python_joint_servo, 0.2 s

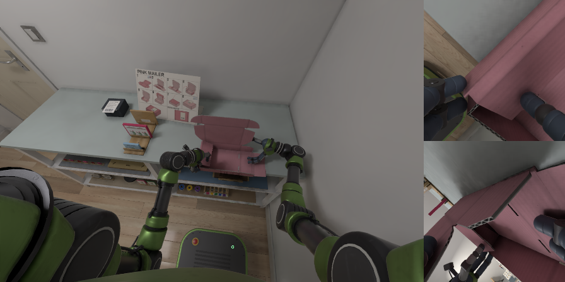R joints 16 19 64 96 -88 115, 579 -132 853, -6 88 -47, -58 -41 -70, 99, tips 0 -64 145, 12 45 147, -12 60 146. L joints -5 -12 125 35 -67 137, 468 104 862, 24 -17 -95, 64 -71 29, 50, tips 0 33 146, 12 -34 146, -12 -33 147. Torso joints 590. Base. Head 7 54. Camera 103 8 1586, 58 7 -81, 12 -99 0
right.servo_j([0.284, 0.324, 1.122, 1.668, -1.533, 2.010])
right.gripper.move(0.099)
right.move_thumb(0.000, -0.064, 0.145)
right.move_index(0.012, 0.045, 0.147)
right.move_middle(-0.012, 0.060, 0.146)
left.servo_j([-0.094, -0.209, 2.175, 0.615, -1.170, 2.383])
left.gripper.move(0.050)
left.move_thumb(0.000, 0.033, 0.146)
left.move_index(0.012, -0.034, 0.146)
left.move_middle(-0.012, -0.033, 0.147)
torso.move(0.590)
base.move(0.000, 0.000, 0.000)
head.move(0.121, 0.948)

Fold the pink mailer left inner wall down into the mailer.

right.servo_j([0.280, 0.328, 1.093, 1.676, -1.532, 1.990])
right.gripper.move(0.105)
right.move_thumb(0.000, -0.062, 0.146)
right.move_index(0.012, 0.059, 0.147)
left.servo_j([-0.095, -0.222, 2.175, 0.628, -1.118, 2.393])
left.move_thumb(0.000, 0.034, 0.146)
left.move_index(0.012, -0.033, 0.146)
head.move(0.118, 0.948)
